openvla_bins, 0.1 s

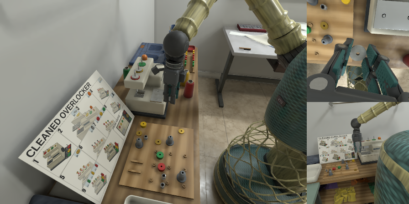R 77 -24 706, 0 75 66, 40 -60 69, 30. Base. Camera 617, 0 -75 -66

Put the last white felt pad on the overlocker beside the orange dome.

126 109 126 128 129 128 64 128 128 128
